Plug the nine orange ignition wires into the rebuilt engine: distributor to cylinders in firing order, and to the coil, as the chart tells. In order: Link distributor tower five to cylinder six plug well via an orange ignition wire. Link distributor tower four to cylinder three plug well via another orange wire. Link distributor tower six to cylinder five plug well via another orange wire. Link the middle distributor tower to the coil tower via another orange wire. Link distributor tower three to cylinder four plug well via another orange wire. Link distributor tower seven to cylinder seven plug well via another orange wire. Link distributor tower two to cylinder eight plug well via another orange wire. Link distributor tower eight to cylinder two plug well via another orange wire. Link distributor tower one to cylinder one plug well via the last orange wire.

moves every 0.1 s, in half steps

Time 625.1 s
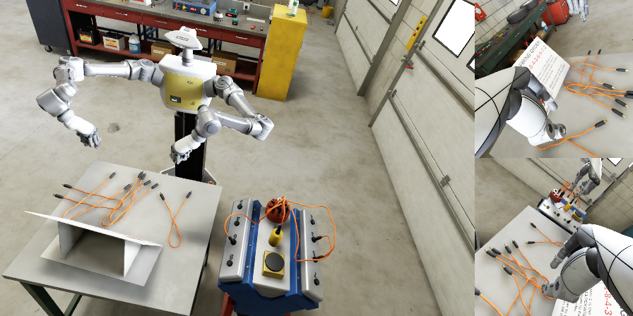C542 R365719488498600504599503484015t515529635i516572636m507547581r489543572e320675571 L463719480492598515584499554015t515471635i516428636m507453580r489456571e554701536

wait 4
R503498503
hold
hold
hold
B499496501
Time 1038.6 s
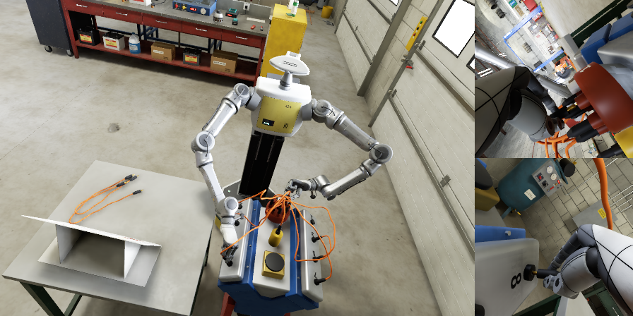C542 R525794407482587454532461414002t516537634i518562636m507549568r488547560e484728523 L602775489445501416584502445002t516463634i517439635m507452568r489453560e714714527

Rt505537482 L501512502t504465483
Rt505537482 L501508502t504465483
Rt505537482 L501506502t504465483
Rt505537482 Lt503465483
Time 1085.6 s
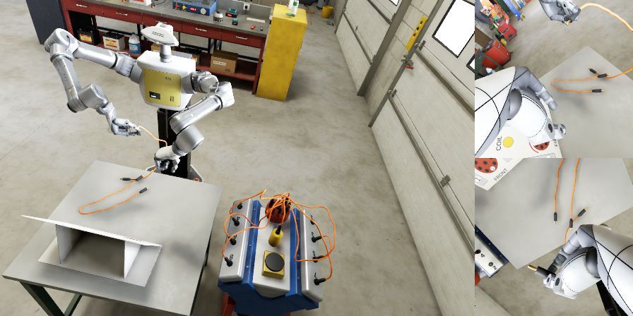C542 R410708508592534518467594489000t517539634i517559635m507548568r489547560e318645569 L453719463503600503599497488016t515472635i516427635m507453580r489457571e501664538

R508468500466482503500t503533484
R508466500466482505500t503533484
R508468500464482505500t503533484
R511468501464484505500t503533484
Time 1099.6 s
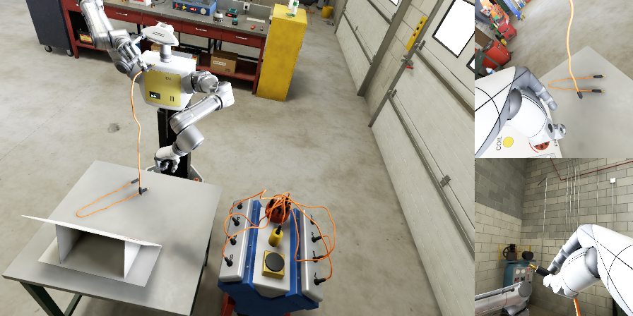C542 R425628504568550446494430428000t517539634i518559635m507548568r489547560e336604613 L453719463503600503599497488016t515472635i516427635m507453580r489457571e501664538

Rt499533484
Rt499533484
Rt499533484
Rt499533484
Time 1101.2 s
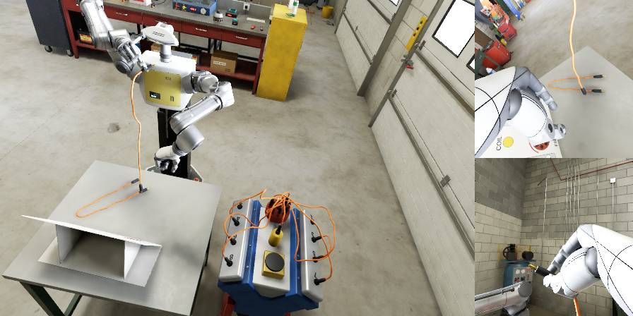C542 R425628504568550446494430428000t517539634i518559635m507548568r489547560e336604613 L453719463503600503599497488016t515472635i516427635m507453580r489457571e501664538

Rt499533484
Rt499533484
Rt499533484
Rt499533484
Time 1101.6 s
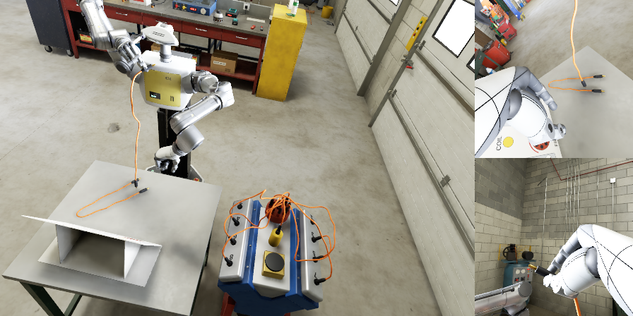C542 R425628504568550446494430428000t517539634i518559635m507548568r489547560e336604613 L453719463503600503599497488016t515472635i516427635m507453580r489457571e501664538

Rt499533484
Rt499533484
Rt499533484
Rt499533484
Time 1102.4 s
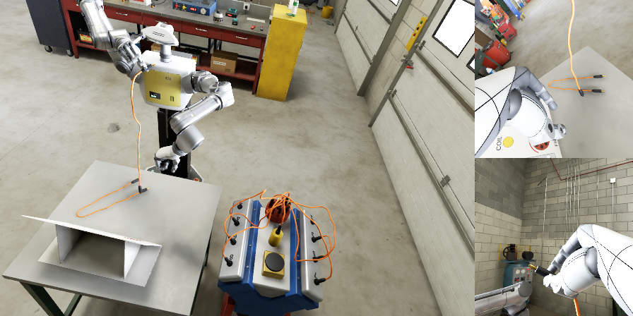C542 R425628504568550446494430428000t517539634i518559635m507548568r489547560e336604613 L453719463503600503599497488016t515472635i516427635m507453580r489457571e501664538

Rt498533484
Rt498533484
Rt498533484
Rt498533484
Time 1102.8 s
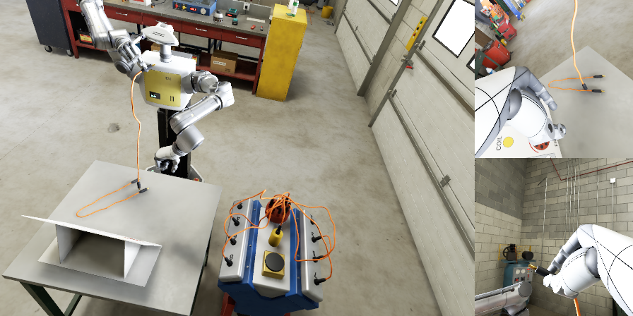C542 R425628504568550446494430428000t517539634i518559635m507548568r489547560e336604613 L453719463503600503599497488016t515472635i516427635m507453580r489457571e501664538

Rt498533484
Rt498533484
Rt498533484
Rt498533484
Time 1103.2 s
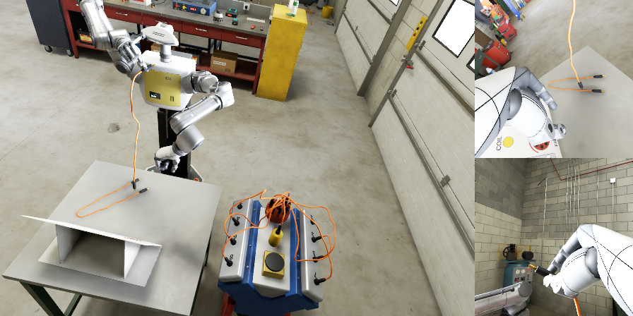C542 R425628504568550446494430428000t517539634i518559635m507548568r489547560e336604613 L453719463503600503599497488016t515472635i516427635m507453580r489457571e501664538

Rt498533484
Rt498533484
Rt498533484
Rt498533484
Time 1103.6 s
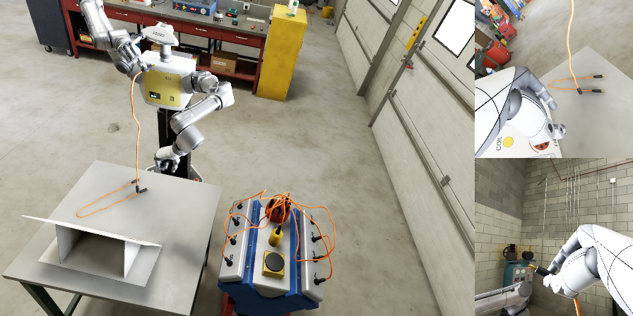C542 R425628504568550446494430428000t517539634i518559635m507548568r489547560e336604613 L453719463503600503599497488016t515472635i516427635m507453580r489457571e501664538

Rt498533484
Rt498533484
Rt498533484
Rt498533484
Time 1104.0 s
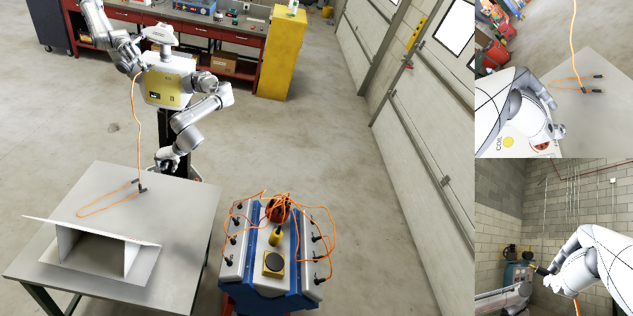C542 R425628504568550446494430428000t517539634i518559635m507548568r489547560e336604613 L453719463503600503599497488016t515472635i516427635m507453580r489457571e501664538

Rt498533484
Rt498533484
Rt498533484
Rt498533484
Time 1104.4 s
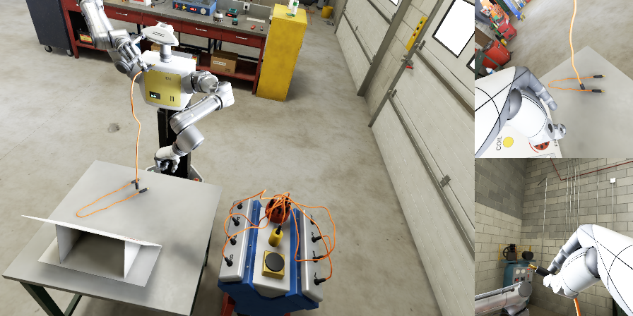C542 R425628504568550446494430428000t517539634i518559635m507548568r489547560e336604613 L453719463503600503599497488016t515472635i516427635m507453580r489457571e501664538

Rt498533484
Rt498533484
Rt498533484
Rt498533484
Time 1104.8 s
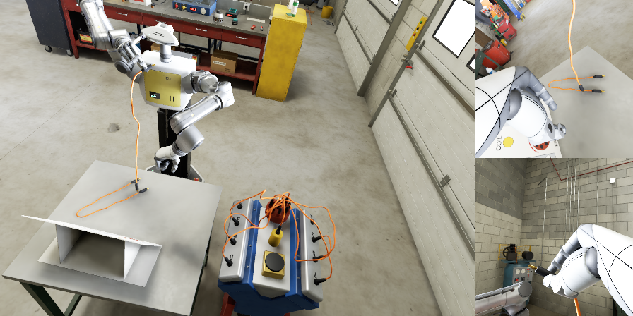C542 R425628504568550446494430428000t517539634i518559635m507548568r489547560e336604613 L453719463503600503599497488016t515472635i516427635m507453580r489457571e501664538

Rt498533484
Rt498533484
Rt498533484
Rt498533484
R501498504t498533484 L501502504
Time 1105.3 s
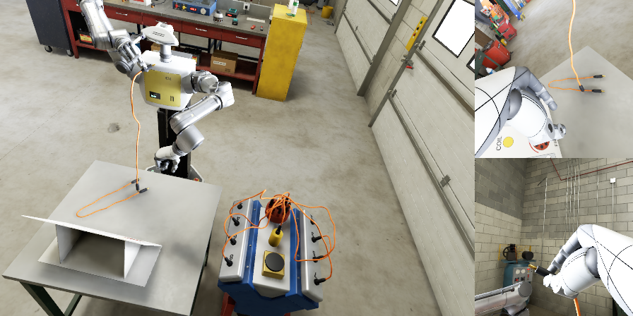C542 R425628504568550446494430428000t517539634i518559635m507548568r489547560e336604613 L453719463503600503599497488016t515472635i516427635m507453580r489457571e501664538

R506500500t498533484 L503506505
R517500495t498533484 L510516506e509524494
R529502492500498500500t498533484 L516528506e519536493
R542504487t498533484 L524544506e525544493
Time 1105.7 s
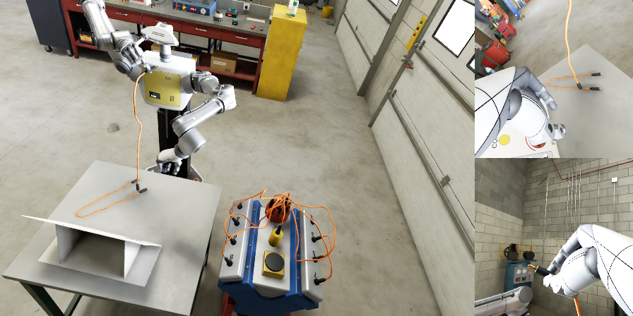C542 R429628503568550446494431428000t517539634i518559635m507548568r489547560e339604611 L455722464504600503599497488016t515472635i516427635m507453580r489457571e504667538

R551508483t498533484 L528554505e526544495
R553512480t497533484 L535562507e527540499
R550516479t497533484 L539570508e523536500
R543522481t497533484 L539574508
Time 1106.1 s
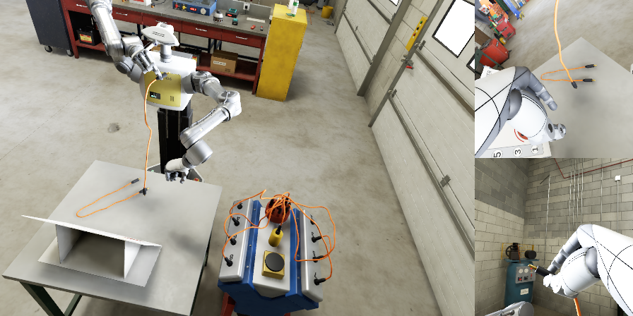C542 R441632498568550447495431428000t517539634i518559635m507548568r489547560e349604606 L463738465503600503599497488016t515472635i516427635m507453580r489457571e511675539

R530530482t497533484 L537574509
R516536483t497533484 L536570509
R504542483t497533484 L535564507
R497544482t497533484 L529554507
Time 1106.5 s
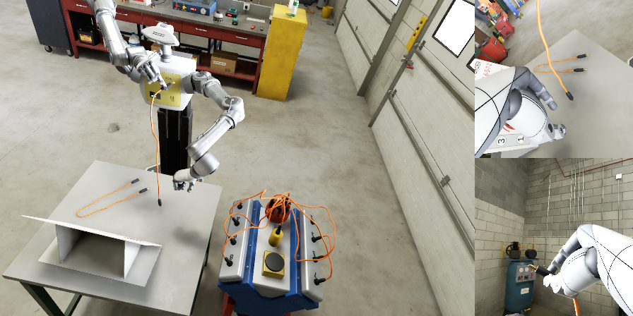C542 R445639494568550446495431428000t517539634i518559635m507548568r489547560e355606600 L470751466503600503599497488016t515472635i516427635m507453580r489457571e516682539

R492546477t497533484 L522544507e501526496
R491546471t497533484 L516530506e497518495
R489546466t497533484 L510520506e495514495
R487542458t497533484i507466481 L503510503
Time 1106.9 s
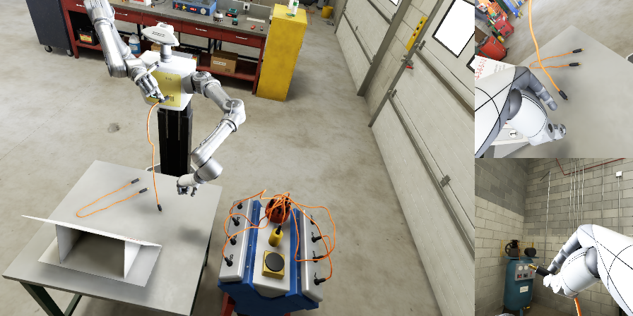C542 R444650486568550446495431428000t517539634i518559635m507548568r489547560e356611592 L474759466503600503599497488016t515472635i516427635m507453580r489457571e518686540

R485538452t497533484
R484536446t497533484
R483534442t497533484 L499496504
R480528439t497533484
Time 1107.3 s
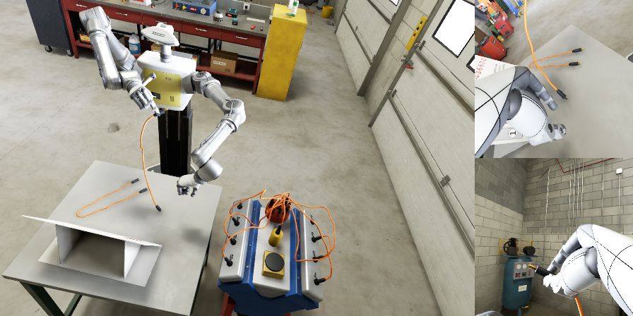C542 R441658474568550447495431428000t517539634i518559635m507548568r489547560e354619581 L475759466504600503599497488016t515472635i516427635m507453580r489457571e518686540

R480524437t497533484
R479520433t497533484
R478518431t497533484
R478516431t497533484
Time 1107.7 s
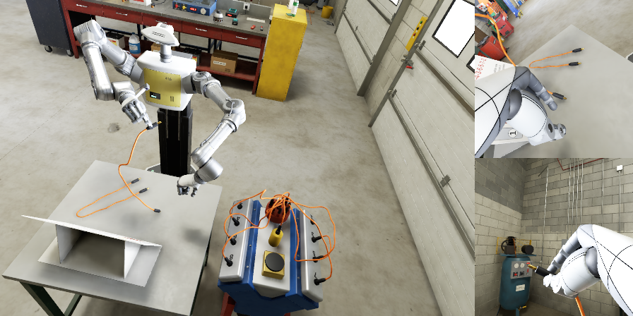C542 R438662459568550447495431428000t517539634i518559635m507548568r489547560e351630569 L475759466504600503599497488016t515472635i516427635m507453580r489457571e518686540

R480512437t497533484
R483510449t497533484
R486508460t497533484
R489504474t497533484
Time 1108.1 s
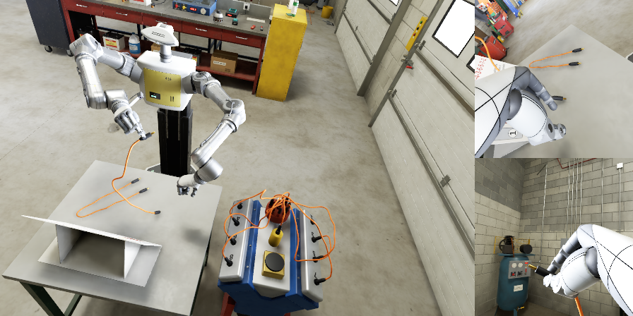C542 R435665447568550447495431428000t517539634i518559635m507548568r489547560e349642560 L475759466504600503599497488016t515472635i516427635m507453580r489457571e518686540

R492502484t497533484
R494500493t497533484
Rt497533484
Rt497533484
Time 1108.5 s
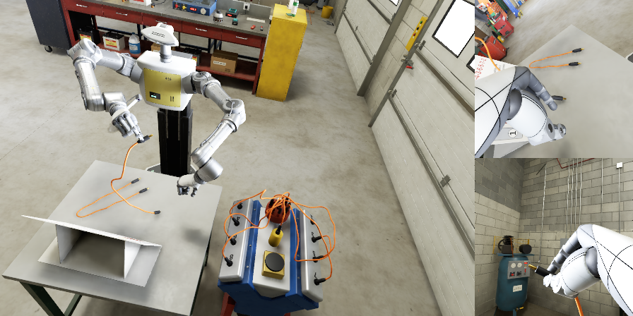C542 R434666445568550446495431428000t517539634i518559635m507548568r489547560e348647557 L475759466503600503599497488016t515472635i516427635m507453580r489457571e518686540

Rt497533484
Rt497533484
Rt497533484
Rt497533484 L497498503
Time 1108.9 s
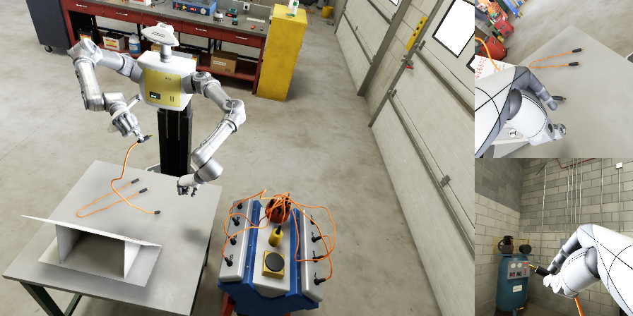C542 R434666445568550446494431428000t517539634i518559635m507548568r489547560e348647558 L475759466503600503599497488016t515472635i516427635m507453580r489457571e518686540

R498496509t497533484
R499496511t497533484 L497496503
Rt497533484 L497496503
Rt497533484
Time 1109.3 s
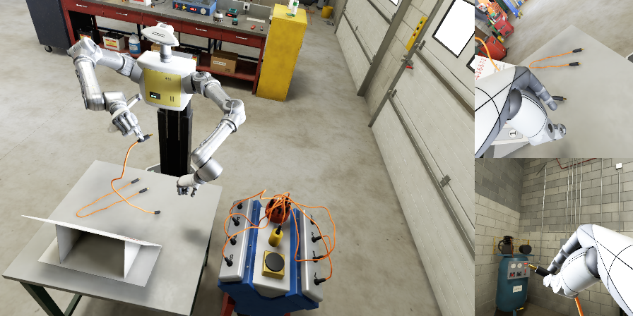C542 R434665446568550446494431428000t517539634i518559635m507548568r489547560e348646558 L474759466503600503599497488016t515472635i516427635m507453580r489457571e518686540

R499500504500498500500t497533484
R502500506t497533484
R504498509t497533484 B501500498
R515498517500498500500t497533484 B503500495
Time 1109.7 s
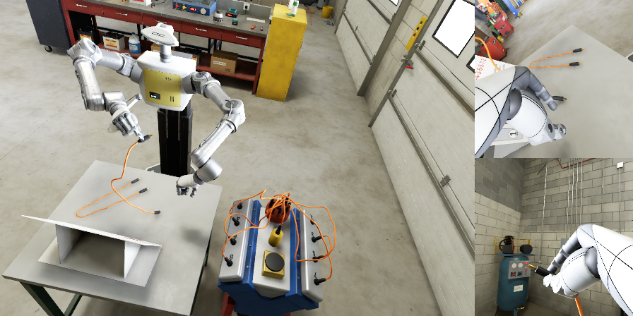C542 R434666446568550447495431428000t517539634i518559635m507548568r489547560e347646558 L473759465503600503599497488016t515472635i516427635m507453580r489457571e518686539

R526496520500496500500t496533484 B506501491
R535498522500494500500t496533484 B508501488
R544500526500494500500t496533484 B510501485
R551500530500492500500t496533484 B512501482
